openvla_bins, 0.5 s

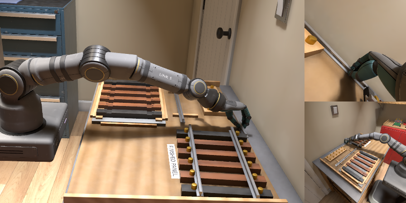R 296 78 1185, 35 84 42, 93 -35 -9, 3, tips 15 32 104, 17 47 106, 4 47 106. Base. Camera 578, 6 -91 -41

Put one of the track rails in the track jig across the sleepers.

128 130 125 128 128 128 0 126 128 129 128 128 128 128 127 128 128 128 128
